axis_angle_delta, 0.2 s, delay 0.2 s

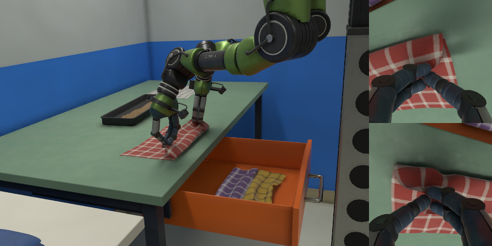R 409 -128 854, 13 18 -98, -34 93 12, 0, tips 0 -9 145, 12 4 147, -12 6 147. L 422 114 853, 14 -17 -98, 40 91 -10, 0, tips 0 1 144, 12 -8 147, -12 -12 144. Base. Camera -48 1023 1204, 39 -88 -28, -92 -39 -5

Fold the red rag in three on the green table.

right position: 2.2 -0.3 -2.2; rotation: -0.07 0.99 0.09 5.5; thumb: 0.0 2.1 -1.1; index: 0.0 -1.7 -0.9; middle: 0.0 -1.8 -0.9
left position: 2.7 -0.3 -2.1; rotation: 0.01 1.00 -0.03 5.5; thumb: 0.0 -1.6 -1.0; index: 0.0 1.9 -0.9; middle: 0.0 0.9 -0.4
base: 0.0 0.0 0.0
